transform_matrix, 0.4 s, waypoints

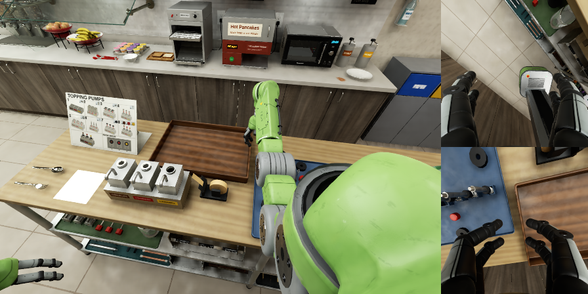R 526 -543 200, 0 0 -100, 82 58 0, 39, tips 19 -27 146, 18 28 147, -18 27 147, -18 -27 147. L 472 319 187, 0 0 -100, 0 -100 0, 126, tips 18 74 147, 18 -74 147, -18 -74 147, -18 74 147. Base. Head -35 45. Camera 105 -46 807, 58 -41 -71, -57 -82 0
right matrix: -0.578 0.816 -0.005 0.526 0.816 0.578 0.001 -0.543 0.004 -0.003 -1.000 0.200; gripper: 0.039; thumb: 0.019 -0.027 0.146; index: 0.018 0.028 0.147; middle: -0.018 0.027 0.147; ring: -0.018 -0.027 0.147
left matrix: 1.000 -0.001 -0.004 0.472 -0.001 -1.000 0.001 0.319 -0.004 -0.001 -1.000 0.187; gripper: 0.126; thumb: 0.018 0.074 0.147; index: 0.018 -0.074 0.147; middle: -0.018 -0.074 0.147; ring: -0.018 0.074 0.147
base: 0.000 0.000 0.000
head: -0.611 0.785

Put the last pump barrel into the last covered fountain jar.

right matrix: -0.428 0.904 -0.002 0.437 0.904 0.428 0.002 -0.599 0.003 -0.001 -1.000 0.200; gripper: 0.042; thumb: 0.019 -0.029 0.146; index: 0.018 0.029 0.147; middle: -0.018 0.029 0.147; ring: -0.018 -0.029 0.147
left matrix: 1.000 -0.001 0.000 0.468 -0.001 -1.000 0.004 0.317 0.000 -0.004 -1.000 0.190
